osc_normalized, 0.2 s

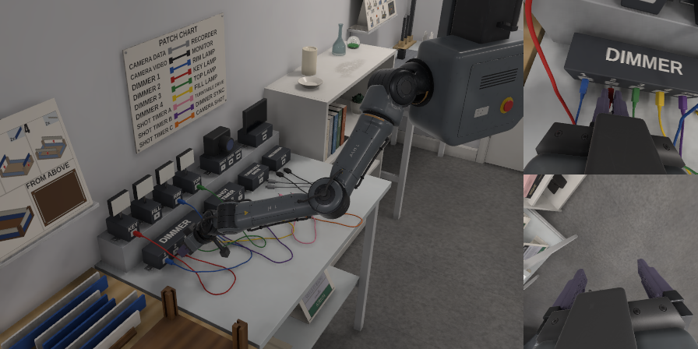R 449 -489 176, 0 0 -100, 0 -100 0, 94. L 312 776 38, 56 33 -76, 50 -86 0, 11. Base. Camera -1008 1194 1126, 76 -40 -51, -47 -88 0

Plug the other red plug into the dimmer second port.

[0.000, 0.000, 0.000, 0.000, 0.000, 0.000, -1.00, 0.051, 0.033, 0.012, 0.002, -0.010, -0.001, 1.00, 0.000, 0.000, 0.000]
